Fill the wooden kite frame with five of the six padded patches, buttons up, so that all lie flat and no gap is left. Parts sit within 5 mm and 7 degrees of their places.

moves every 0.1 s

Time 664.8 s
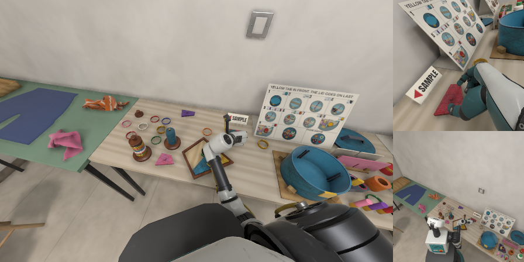C549 R556639363506562579600500492028t515517624i515577625m507543574r490541566l479539560e539636255 E482547

R502503505500511500500
R501506502
R500505500500502500500
R500501499
hold
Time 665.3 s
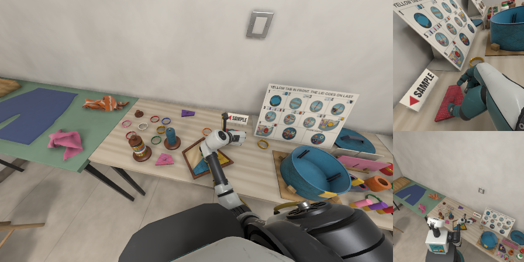C549 R557641366516562577598501479028t515517624i515577625m507543574r490541566l479539560e537635259 E482547

hold
hold
hold
R500498498
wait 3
R501506506496500500500t500505500i500495500
R503514513493500500500
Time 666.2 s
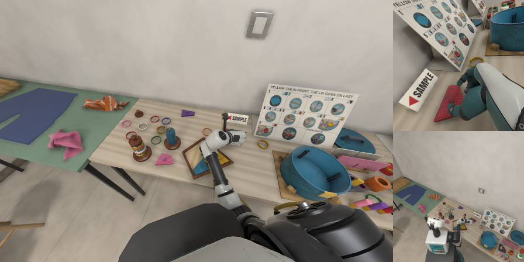C549 R558641365516562577598500479028t515517624i515576625m507543574r490541566l479539560e537635260 E482547

R503517516492500501500t500505500i500495500
R502515513493500501500t500504500i500495500
R501511509495500501500i500495500
R501509505496500501500t500503500i500495500
R500506503t500503500i500495500
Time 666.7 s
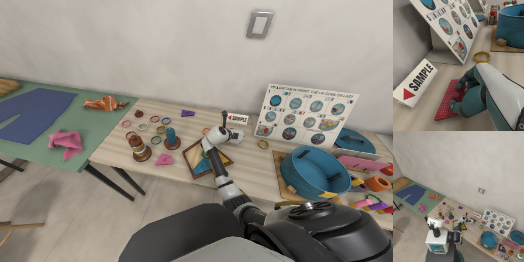C549 R559650372515571569598499479016t515524624i515567626m507543574r490541566l479539560e538633267 E482547

R500504501t500504500i500495500
Ri500495500
Rt499504500i500494500
R499500499499500500500t499504500i500494500
Rt499504500i501493500
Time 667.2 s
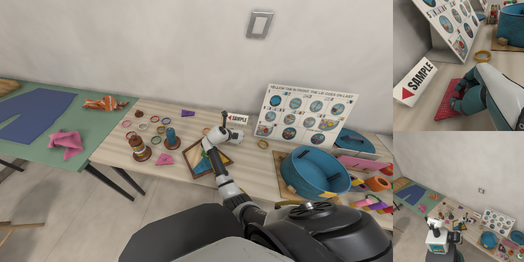C549 R560651373515572568598499479008t516529624i515560626m507543574r490541566l479539560e538633268 E482547

Rt499504500i501493500
Rt499505500i500498499
Rt500503499i501494498
Rt499503499i501493498m500500498r500500498l500501498
Ri501492498m500500497r500500497l500500498
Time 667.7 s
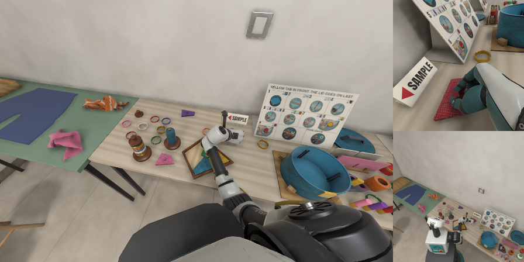C549 R560651372516572568598499478005t516531625i516558627m507543573r490541565l479539559e538633268 E482547

R499496500r500500497l500500498
R498489500m500500498l500500498
R497479499501497501500
R496471496501492501500
R495471493501487500500
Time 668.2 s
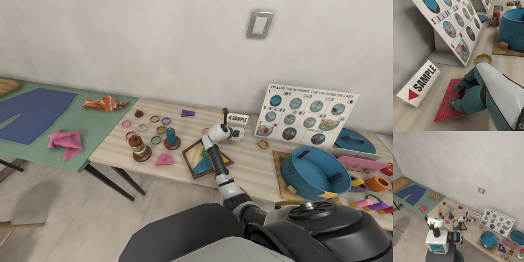C549 R559645372511572569599500483006t515529625i516556626m507543570r490541562l478539556e539633267 E482547

R493476492502483500500t501505499i501496499m500500499r500501499
R492483491503481500500
R491488491504481500500
R491491491505481500500
R491493491506480501500
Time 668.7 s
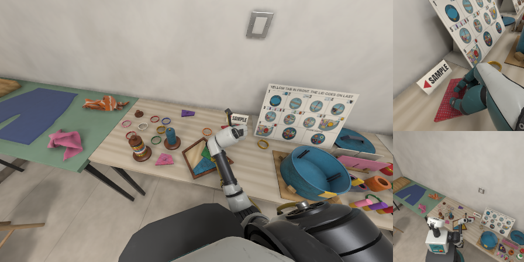C549 R554637369489568572599500515005t515530625i516557626m507543569r490541562l478539556e545636257 E482547

R491494491506480502500
R490495491506481502500
R490497491505481502500
R490498491505480502500
R489498491504480502500
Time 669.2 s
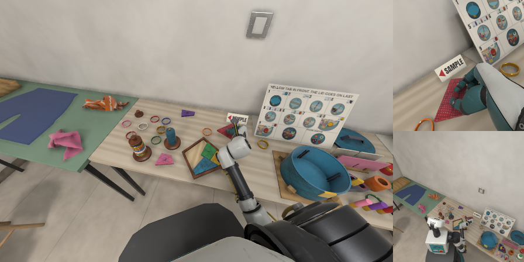C549 R548635365462561570588500547005t515530625i516557626m507543569r490541562l478539556e560635245 E482547

R489498492502480502500
R488498492501480501500
R488498492500480500500
R487499492500480500500
R486499492500479500500
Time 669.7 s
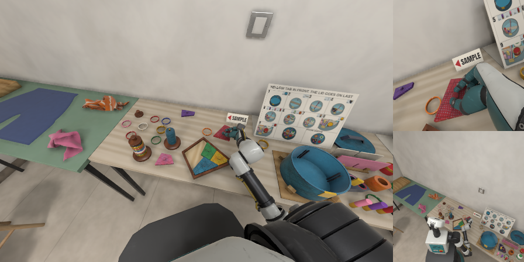C549 R541635360439559554566500575005t515530625i516557626m507543569r490541562l478539556e578628241 E482547

R485499492500479500500
R485498491500480500500
R484498491500480500500
R483499491500480500500
R482499491500480500500
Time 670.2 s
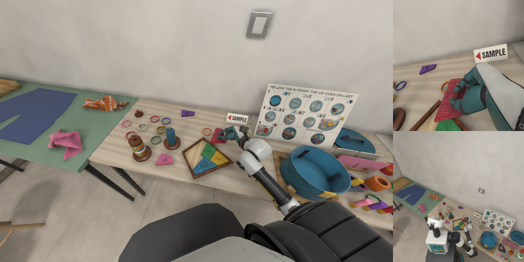C549 R533635355424558529536500593005t515530625i516557626m507543569r490541562l478539556e591619244 E482547

R481499490500479500500
R480498489500479500500
R479498489500480500500
R477498488500480500500
R475499487500480499500
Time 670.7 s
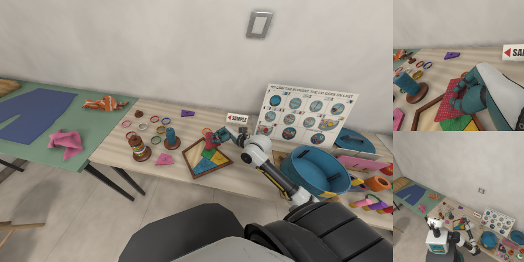C549 R522635348419558501502500600005t515530625i516557626m507543569r490541562l478539556e597615250 E482547

R472498485500479499500
R468498482500479498500
R466498480501481494500
R465498480503484490500
R466503481504487489500
